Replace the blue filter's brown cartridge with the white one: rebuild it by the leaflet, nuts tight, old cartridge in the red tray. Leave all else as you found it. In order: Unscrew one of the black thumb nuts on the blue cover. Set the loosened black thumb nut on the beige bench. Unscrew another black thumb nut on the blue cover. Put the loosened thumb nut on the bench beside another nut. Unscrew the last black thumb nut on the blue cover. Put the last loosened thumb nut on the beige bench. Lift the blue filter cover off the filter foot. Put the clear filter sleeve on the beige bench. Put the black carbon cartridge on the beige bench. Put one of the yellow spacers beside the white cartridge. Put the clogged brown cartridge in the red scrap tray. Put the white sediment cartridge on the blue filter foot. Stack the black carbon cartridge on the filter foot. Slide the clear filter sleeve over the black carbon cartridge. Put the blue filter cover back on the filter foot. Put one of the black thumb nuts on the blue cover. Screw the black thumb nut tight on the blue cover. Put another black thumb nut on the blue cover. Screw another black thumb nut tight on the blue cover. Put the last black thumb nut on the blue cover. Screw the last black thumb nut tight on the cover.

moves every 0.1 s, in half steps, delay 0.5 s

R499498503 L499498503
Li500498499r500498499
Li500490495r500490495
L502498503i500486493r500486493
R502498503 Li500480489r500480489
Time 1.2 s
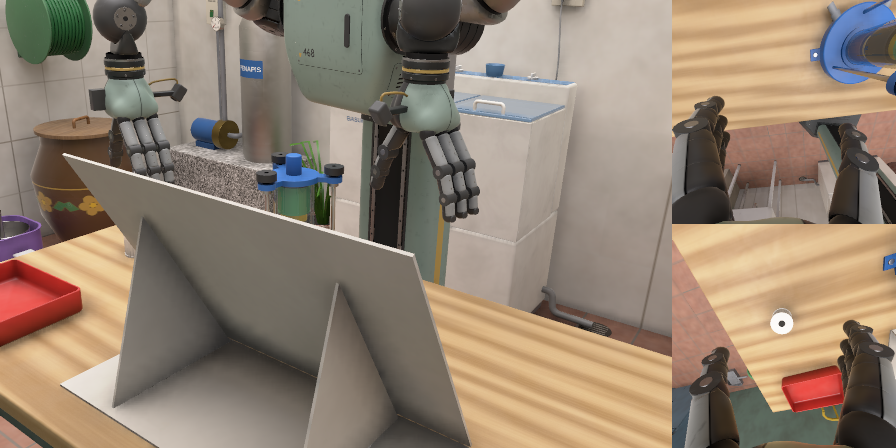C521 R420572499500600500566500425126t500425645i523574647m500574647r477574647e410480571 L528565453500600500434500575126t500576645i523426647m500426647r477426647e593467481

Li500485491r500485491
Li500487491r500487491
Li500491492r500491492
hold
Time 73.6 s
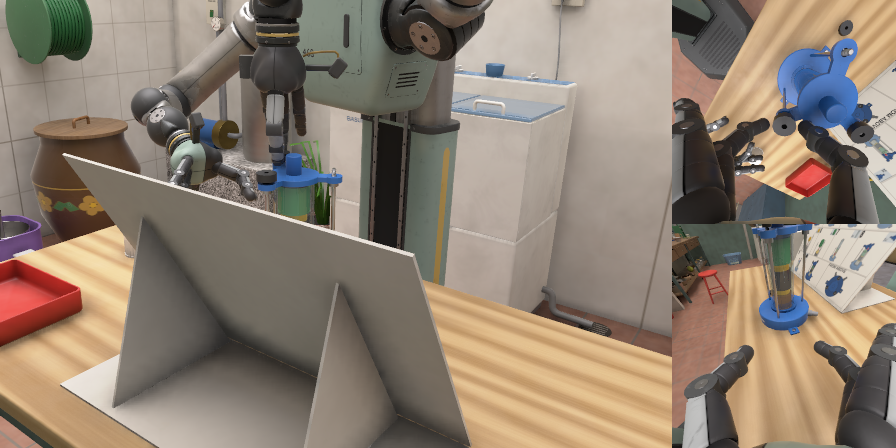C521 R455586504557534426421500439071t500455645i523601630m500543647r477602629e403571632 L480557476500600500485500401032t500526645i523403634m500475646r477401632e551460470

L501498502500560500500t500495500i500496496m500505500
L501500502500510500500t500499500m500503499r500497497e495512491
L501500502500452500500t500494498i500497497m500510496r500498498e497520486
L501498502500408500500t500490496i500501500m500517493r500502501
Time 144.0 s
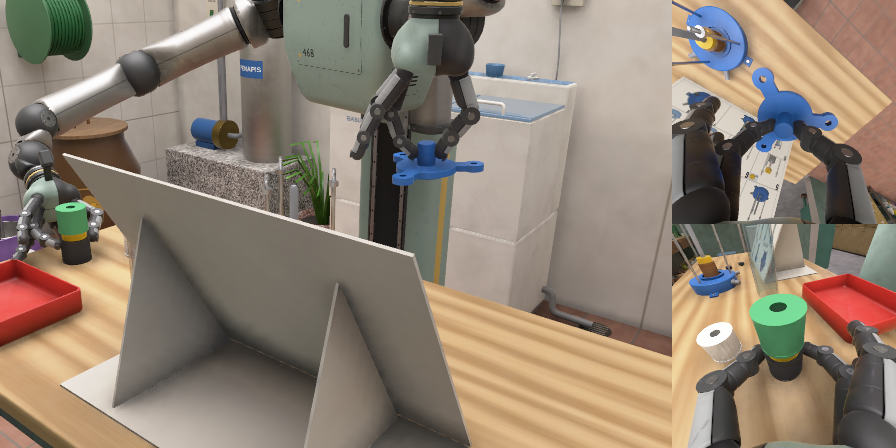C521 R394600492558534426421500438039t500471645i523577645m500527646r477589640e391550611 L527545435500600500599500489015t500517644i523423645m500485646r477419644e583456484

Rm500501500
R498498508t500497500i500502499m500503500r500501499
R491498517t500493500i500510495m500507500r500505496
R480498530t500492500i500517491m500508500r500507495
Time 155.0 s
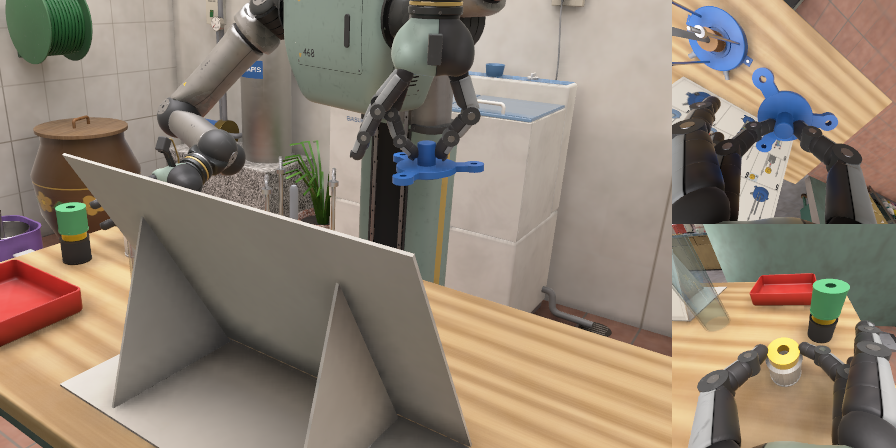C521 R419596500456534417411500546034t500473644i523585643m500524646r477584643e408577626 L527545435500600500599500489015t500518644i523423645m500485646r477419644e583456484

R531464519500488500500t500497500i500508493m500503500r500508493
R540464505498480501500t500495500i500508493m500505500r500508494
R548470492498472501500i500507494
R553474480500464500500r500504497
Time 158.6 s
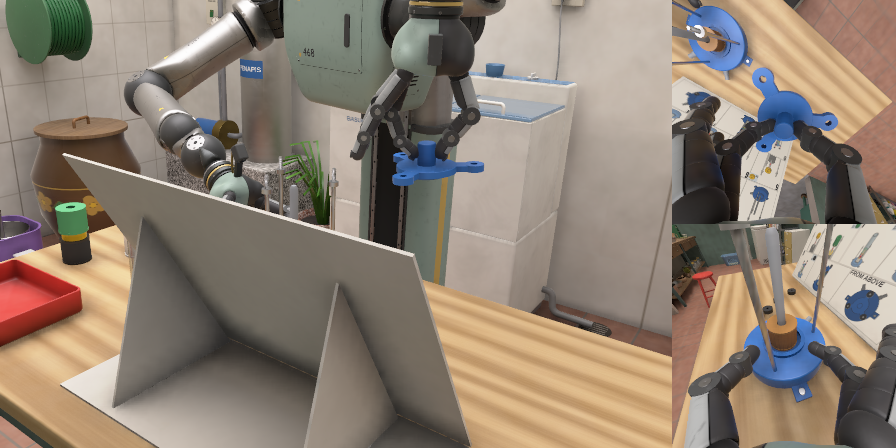C521 R479592473558534426421500439056t500462644i523603629m500536646r477603629e401559594 L527545435500600500599500489015t500518644i523423645m500485646r477419644e583456484

R501498502t500509499i500497503m500486497r500498502
Rt500501500i500501500m500499500r500500499 Lm500531483
Rt500504501
Rt500507499i500499500m500490498r500499500
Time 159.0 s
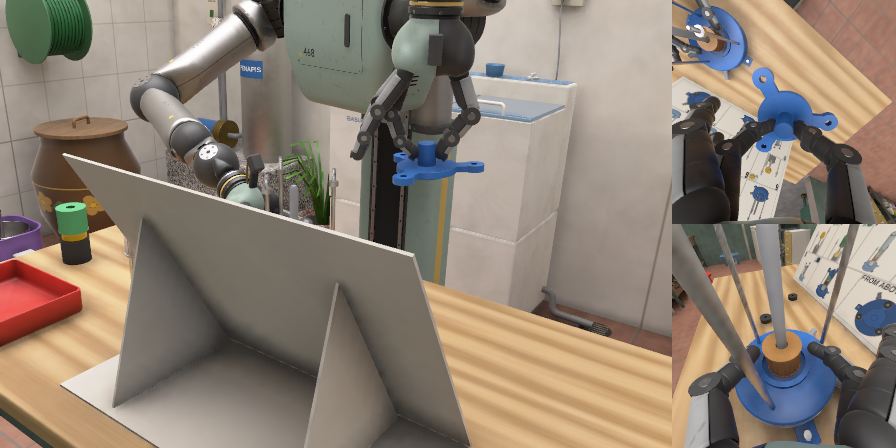C521 R485593465558534426421500439054t500463644i523603629m500534646r477603629e406559585 L527545435500600500599500489015t500518644i523423645m500485646r477419644e583456484

Rt500516496i500496503m500475492r500498501
R499490503t500522492i500494505m500464485r500496503
R499476503i500494505m500467486r500496503
R501456502t500523492i500495503m500467486r500496503
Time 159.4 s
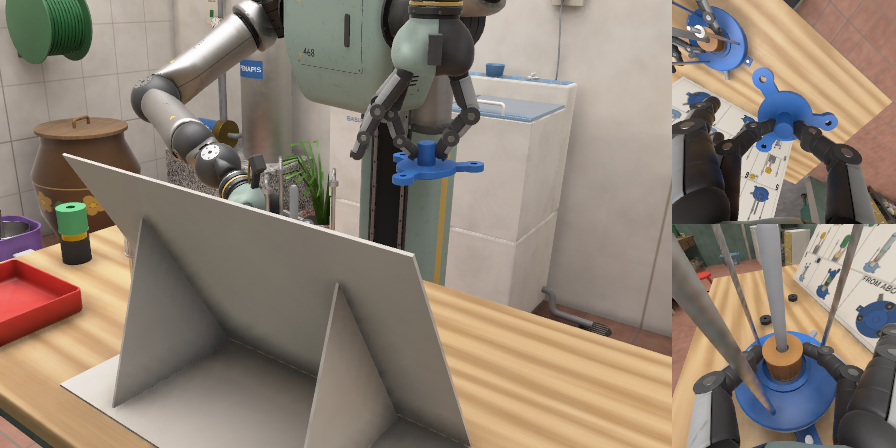C521 R486593464557534426421499439041t500468644i523602630m500527646r477602630e407559585 L527545435500600500599500489015t500518644i523423645m500485646r477419644e583456484

R501438502t500521493i500496502m500468487e485470490
R499424503i500497502m500469488r500499501e483462486
R501414502t500520494i500493504e483458486
R501410502m500470489e487458484
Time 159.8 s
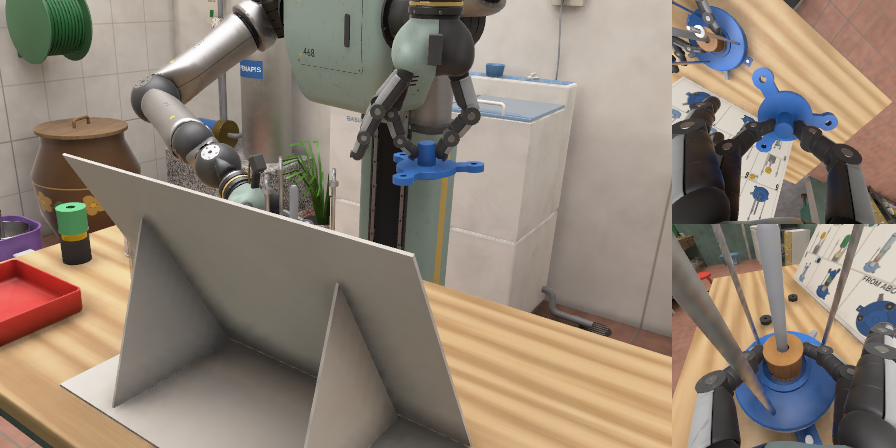C521 R486592464557534426421499439039t500470645i523596635m500526646r477595636e407559585 L527545435500600500599500489015t500518644i523423645m500485646r477419644e583456484

R501410502i500495503
R499412503t500519494i500496502e498476485
R495418503e505494488
R478432501503504501500e503498494
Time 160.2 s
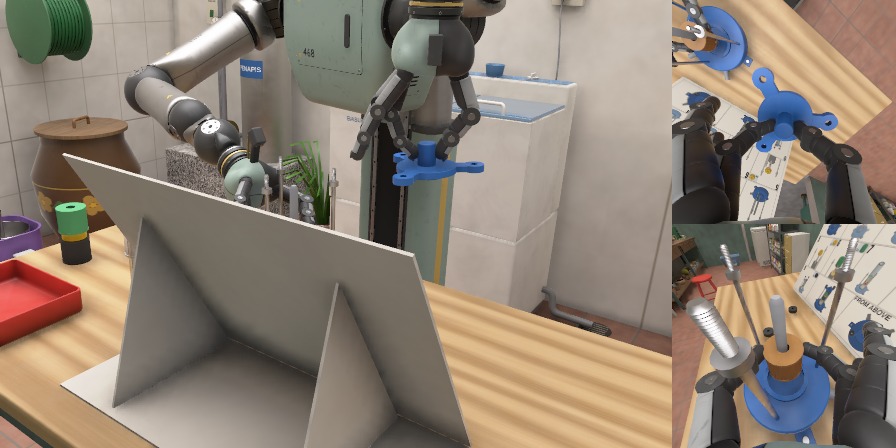C521 R486580464557534426421499439038t500471644i523590639m500526646r477589640e404554583 L527545435500600500599500489015t500518644i523423645m500485646r477419644e583456484

R457450501503508501500i500497501m500471489
R434472500504512503500
R412490498505514504500i500497501r500499500
R401500498506516506500i500498501
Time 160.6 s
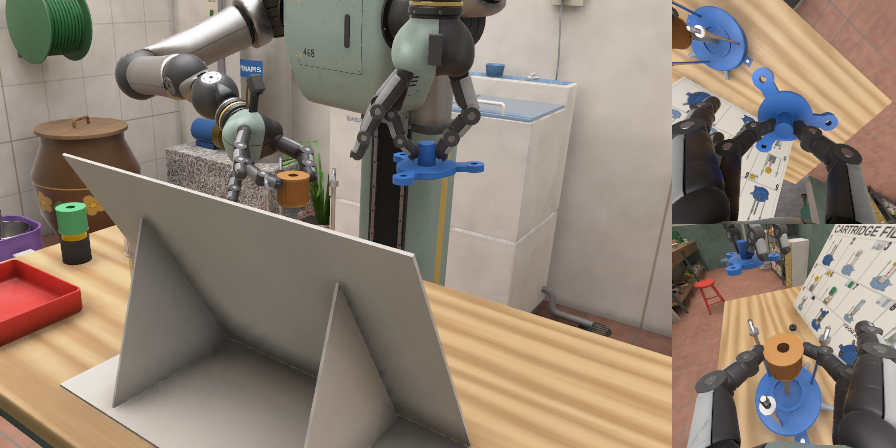C521 R486562464557534426421499439038t500471644i523584643m500526646r477589640e401546581 L527545435500600500599500489015t500518644i523423645m500485646r477419644e583456484

R398504497506518506500r500499500e475480530
R398506497506520506500r500496502e477478529
R396506498506520506500r500494503e481484527
R398504497506518506500e492504518
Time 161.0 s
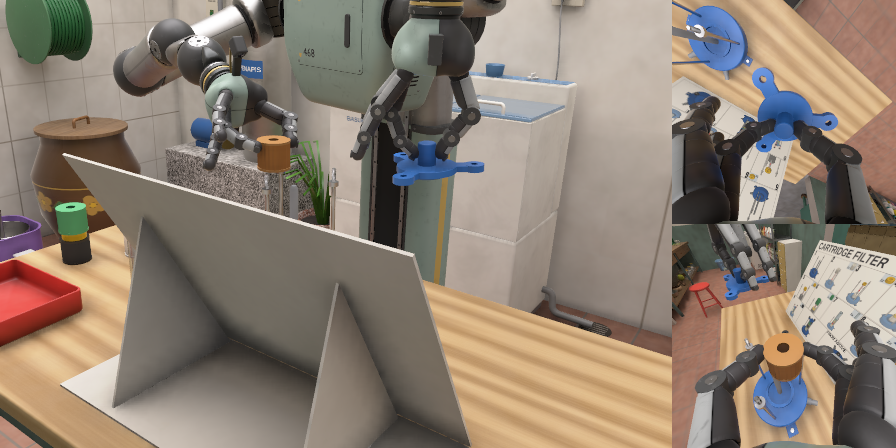C521 R477551464553536423418500443038t500471644i523580644m500526646r477589640e400544582 L527545435500600500599500489015t500518644i523423645m500485646r477419644e583456484

R395506497506518506500r500495503e494506515
R398506497506518506500r500495502
R398504497506520506500
R403510494506520506500
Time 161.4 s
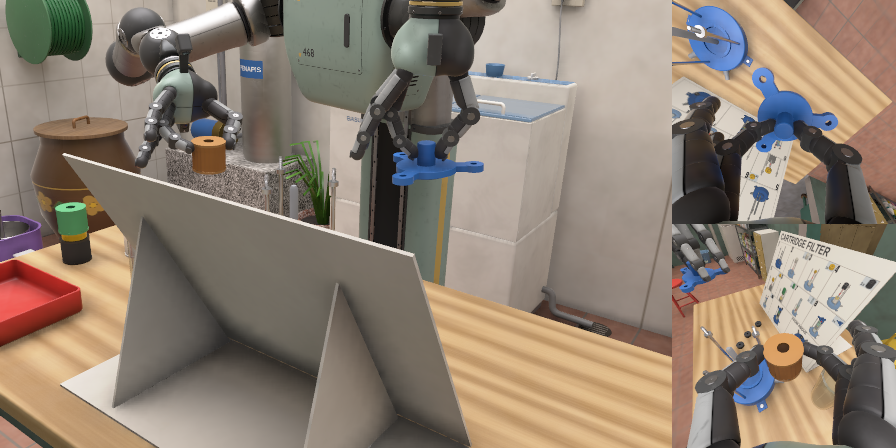C521 R454552463541542419411499455038t500471644i523578645m500526646r477587641e394540588 L527545435500600500599500489015t500518644i523423645m500485646r477419644e583456484

R409520489506518506500
R418534479507518508500
R432548469507520508500e518516471
R444562458506520506500
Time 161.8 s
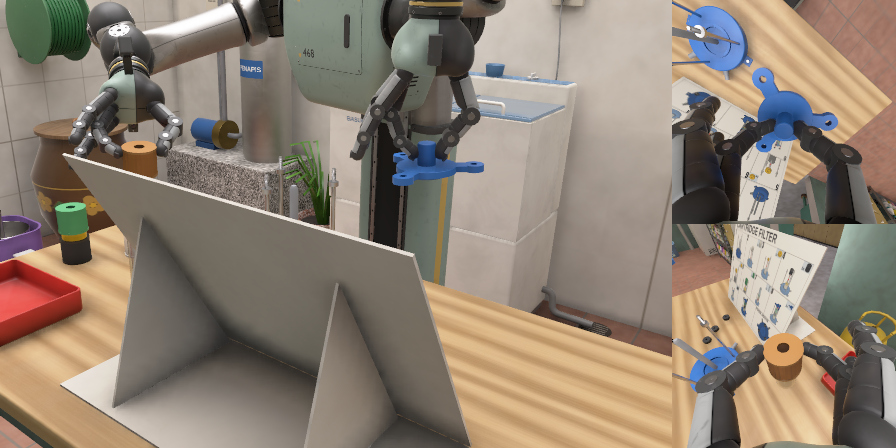C521 R431554461528547416406496467038t500471644i523578645m500526646r477581644e392540592 L527545435500600500599500489015t500518644i523423645m500485646r477419644e583456484

R451570454506518506500
R459566459506516506500
R466558464503516505500
R476540474502512503500
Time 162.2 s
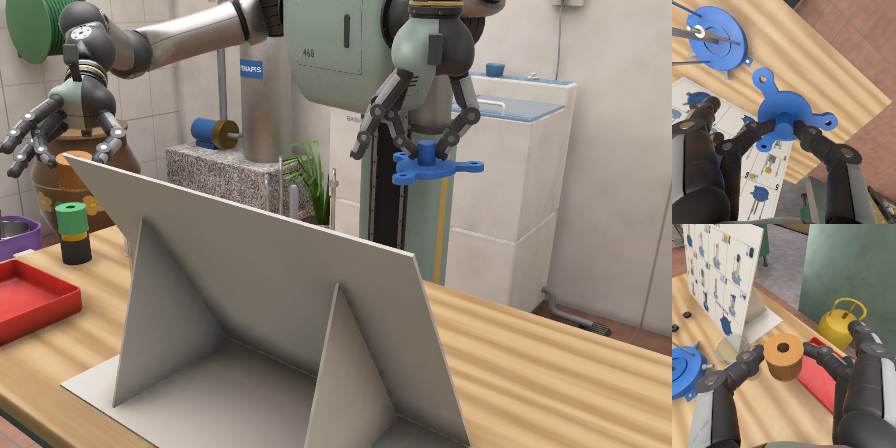C521 R411559458514552416402493480038t500471644i523578645m500526646r477578645e392538592 L527545435500600500599500489015t500518644i523423645m500485646r477419644e583456484

R488524486501508502500
R495508496
hold
hold
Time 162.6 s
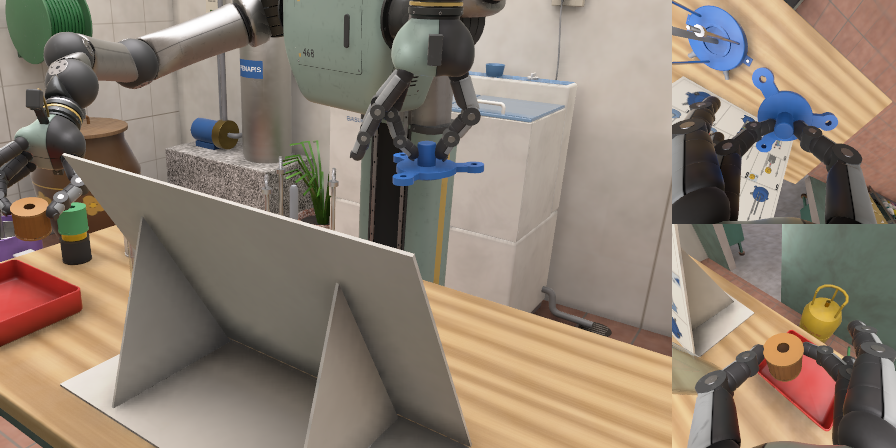C521 R400573448501556417401490492038t500471644i523578645m500526646r477578645e397542584 L527545435500600500599500489015t500518644i523423645m500485646r477419644e583456484

hold
R499498503
hold
hold
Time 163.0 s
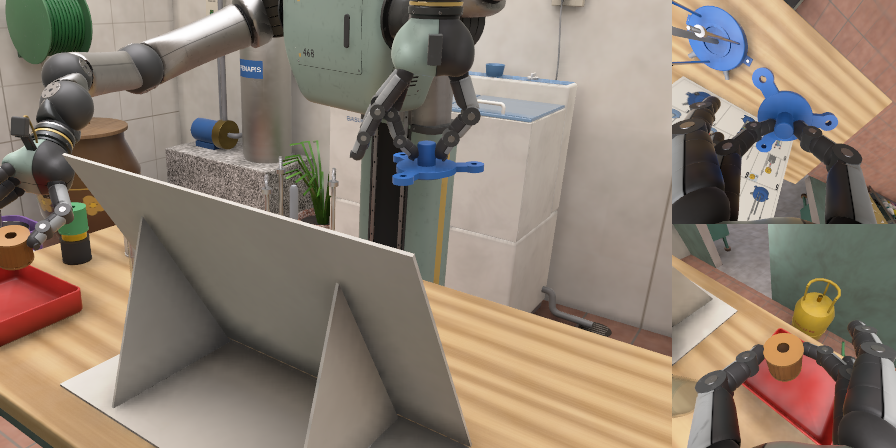C521 R396580444495557418401489498038t500471644i523578645m500526646r477578645e401543580 L527545435500600500599500489015t500518644i523423645m500485646r477419644e583456484

hold
R502506503
R501518502
R501532502
R504542503e509512495
R504546503
R502542503
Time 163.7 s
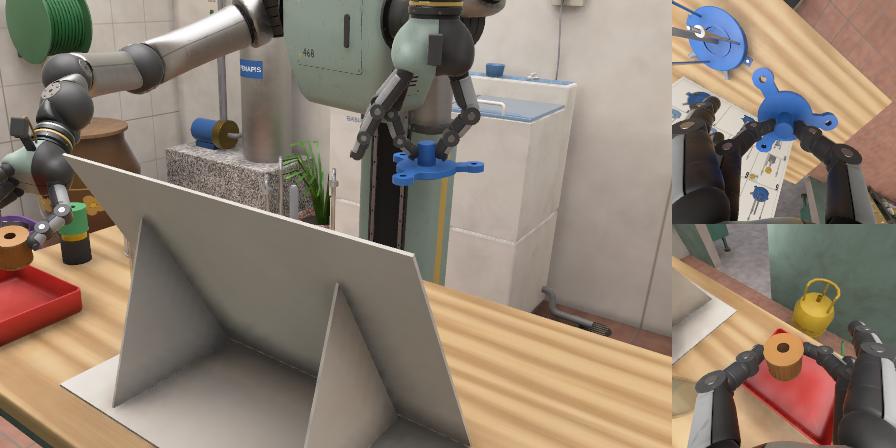C521 R396580444495557418401489498038t500471644i523578645m500526646r477578645e401543580 L527545435500600500599500489015t500518644i523423645m500485646r477419644e583456484

R502538503
R501530502t500514497m500478493
R499522503t500505499m500492498
R499512503t500499500m500500501
